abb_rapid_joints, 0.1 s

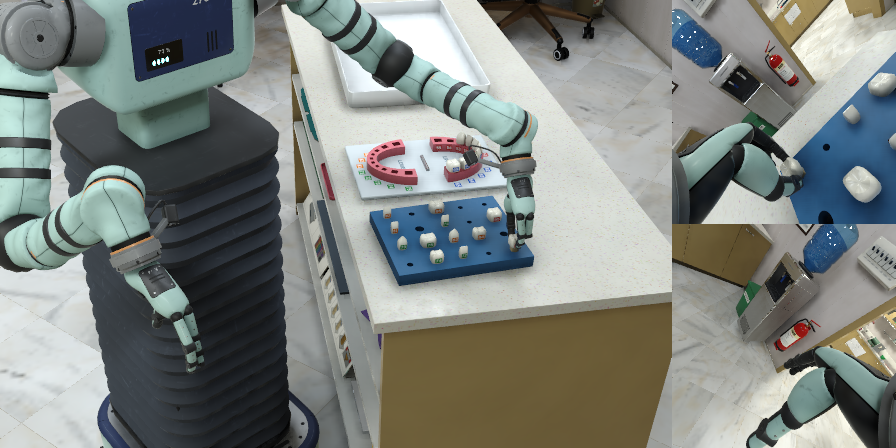R joints 20 23 1 116 57 -115 52, 476 -277 206, -1 0 -100, 100 0 -1, 81, tips 13 -10 103, 18 89 104, 3 90 105. L joints 12 43 -3 77 82 -65 -19, 468 423 49, 0 0 -100, -90 44 0, 10, tips 13 -23 104, 13 -56 105, 6 -37 59. Torso joints 319. Base. Camera 1292 -669 999, -64 52 -57, 63 77 0
T_ROB_R: MoveAbsJ [20.0,22.9,1.0,115.8,57.2,-115.4,52.1], vmax, fine, tool0;
T_ROB_R: g_MoveTo 80.6;
T_ROB_R: Set_thumb [12.6,-10.3,103.3];
T_ROB_R: Set_index [17.8,89.0,104.3];
T_ROB_R: Set_middle [3.4,89.6,105.3];
T_ROB_L: MoveAbsJ [11.7,42.9,-2.6,77.1,82.2,-65.2,-19.2], vmax, fine, tool0;
T_ROB_L: g_MoveTo 10.1;
T_ROB_L: Set_thumb [13.0,-23.4,104.0];
T_ROB_L: Set_index [12.9,-55.6,104.8];
T_ROB_L: Set_middle [5.7,-36.6,59.4];
Set_torso [319.2];
Set_base [0.0,0.0,0.0];

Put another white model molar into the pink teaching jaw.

T_ROB_L: MoveAbsJ [11.4,45.2,-2.3,80.8,83.3,-67.5,-15.1], vmax, fine, tool0;
T_ROB_L: g_MoveTo 0.0;
T_ROB_L: Set_thumb [13.7,-30.0,103.2];
T_ROB_L: Set_index [13.6,-49.7,104.0];
T_ROB_L: Set_middle [5.7,-36.6,56.7];
